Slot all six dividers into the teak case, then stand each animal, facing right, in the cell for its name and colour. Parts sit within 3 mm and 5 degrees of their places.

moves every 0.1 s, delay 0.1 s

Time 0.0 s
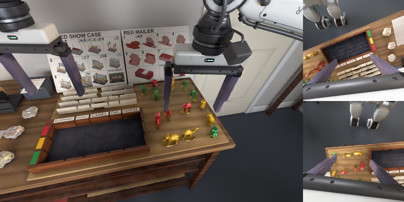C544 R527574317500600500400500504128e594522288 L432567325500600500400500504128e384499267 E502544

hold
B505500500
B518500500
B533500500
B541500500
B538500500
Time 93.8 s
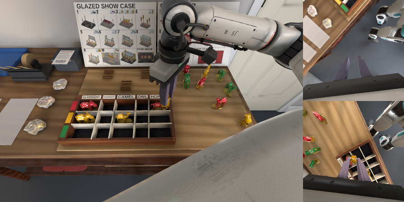C553 R510597323500600500446500416025e583545322 L384572248500600500580500440032e370533180 E475553

R468501493501466501500
R464509492501473501500
R464517492500481500500
R477522495500490500500
R492521499
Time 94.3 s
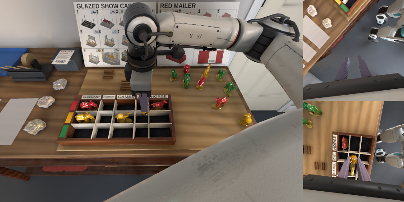C553 R491601319500600500498500400025e565545327 L384572248500600500580500440032e370533180 E475553

R500512500
R501504500
hold
hold
R502507501500501500500
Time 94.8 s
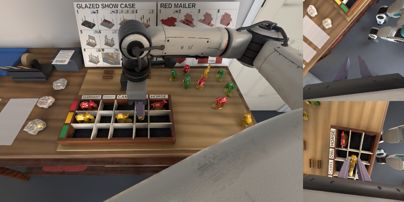C553 R489607318500600500501500400025e564548326 L384572249500600500580500440032e370533180 E475553

R503515501
R502519501
R501518501
R500514500
R500509500500501500510
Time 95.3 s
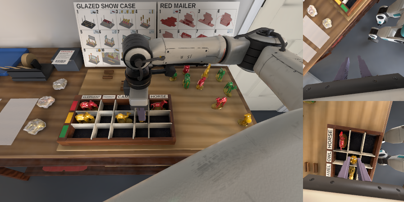C553 R490615319500600500500500400025e565552326 L384572248500600500580500440032e370533180 E475553

R500504500500501500509
R500501500500500500500
hold
hold
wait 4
R500488500
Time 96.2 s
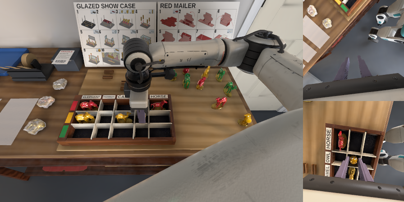C553 R490617319500600500499500400034e565553325 L384572248500600500580500440032e370533180 E475553

R502476503500501500500
R511474515500505500500
R521478528500511500512
R527488537500521500500
R529496540500530500500
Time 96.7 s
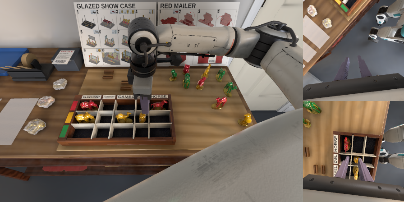C553 R495607325500600500491500400034e570548326 L384572249500600500580500440032e370533180 E475553

R530500541500534500500
R530500541500535500500
R530500541500535499500
R529500541500534499500
R530500541500534500500
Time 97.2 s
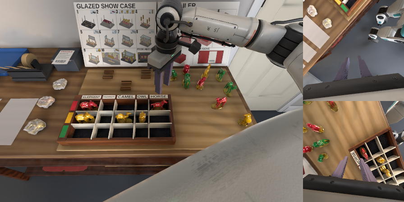C553 R511605347500600500434500425046e582546322 L384572248500600500580500440032e370533180 E475553

R530500540501534500500
R530500540501534500500
R529500541501534500500
R529500541501535499500
R529500541500534499500
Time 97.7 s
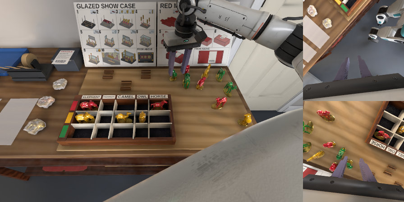C553 R528606369499600499402499481046e585545321 L384572248500600500580500440032e370533180 E475553

R528501540501530500500
R527503537501524500500
R520506527501514500500
R512507518501505499500
R505505509501501499500
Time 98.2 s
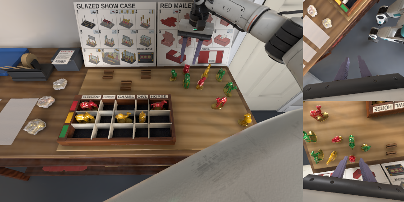C553 R543607389499600499405500530046e579544324 L384572248500600500580500440032e370533180 E475553

hold
hold
hold
R500513500
R499524500
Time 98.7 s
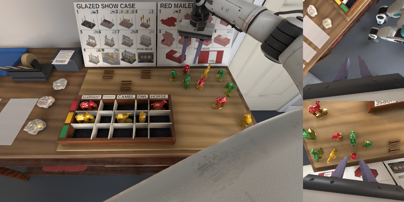C553 R544608391500600500405500531046e578544324 L384572248500600500580500440032e370533180 E475553

R499525500
R500519500500500500460
R500510500500500500460
R500504500500500500460
R500500500
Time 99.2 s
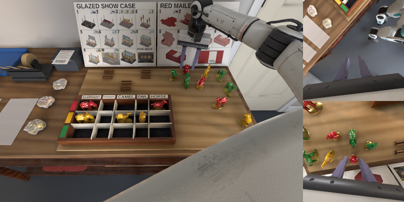C553 R544619391500600500405500531046e576548324 L384572248500600500580500440032e370533180 E475553

R500500500500500500470
hold
R500498500
R500487500
R500473500
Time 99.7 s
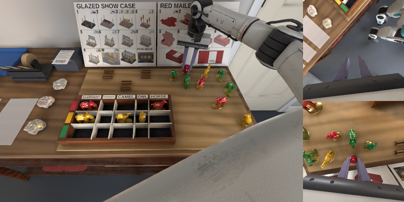C553 R544618391500600500405500531025e576548324 L384572248500600500580500440032e370533180 E475553

R498458498
R493450493500502500500
R480462478500511500500
R467480463500520500500
R460494456499527500500
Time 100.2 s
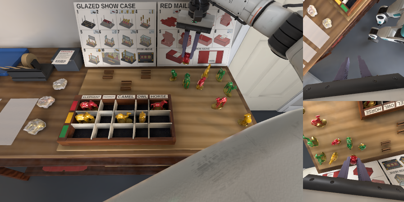C553 R538598385500600501409500542025e580541324 L384572248500600500580500440032e370533180 E475553

R458499454499530501500
R457501453499531501500
R457501452499532501500
R457501452499532501500
R457501453499532500500
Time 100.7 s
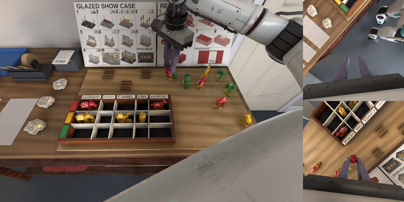C553 R515597360500600501446499584025e580544323 L384572248500600500580500440032e370533180 E475553

R457501453499532500500e477501506
R458502454499531501500e476496506
R462509459499524501500e475499505
R468517465499515501500e475507503
R481522479499508501500
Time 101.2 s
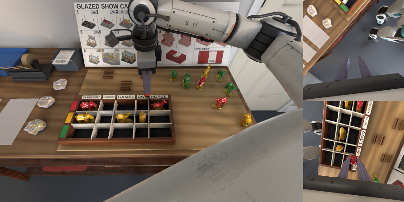C553 R493600336501600501495500600025e567544327 L384572248500600500580500440032e370533180 E475553

R494521494
R500513500
hold
hold
R500500501
R500501501
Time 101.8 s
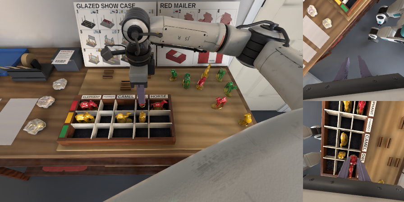C553 R490606332500600500499500600025e564549326 L384572249500600500580500440032e370533180 E475553

R499508500
R499516500
R500519500
R500517500
R500514500
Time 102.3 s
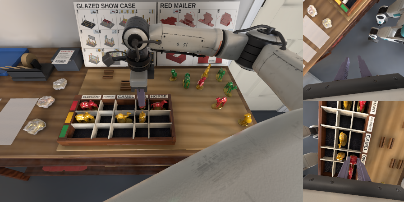C553 R490612333500600500499500600025e564551326 L384572248500600500580500440032e370533180 E475553

R500510500500500500510
R500504500500500500509
R500501500
hold
hold
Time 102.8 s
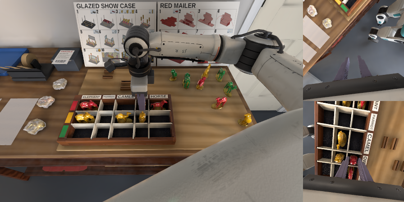C553 R490617333500600500499500600035e564553325 L384572249500600500580500440032e370533180 E475553

hold
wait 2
R500488500
R503476502
R517473510500504500500
R534478518500509500503
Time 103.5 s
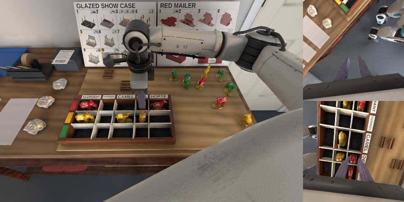C553 R490611333500600500499500600034e565551326 L384572248500600500580500440032e370533180 E475553

R547487525500518500503
R553496528500528500503
R555501529500532500503
R555501530500532499500
R555500530500533499500
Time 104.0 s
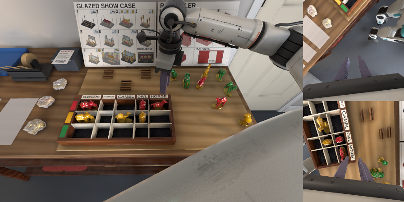C553 R515605346499600500538500593037e586547321 L384572248500600500580500440032e370533180 E475553

R555500529500533500500
R555500529500532500500
R555500530500532499500
R554500530500533499500
R554500529500533499500
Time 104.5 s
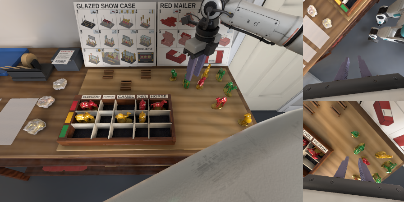C553 R545605362500600500585500553037e601544312 L384572248500600500580500440032e370533180 E475553

R555500529501532500500
R555500529501531500500
R552501528501527499500
R546502526500522499500
R534505519501512499500
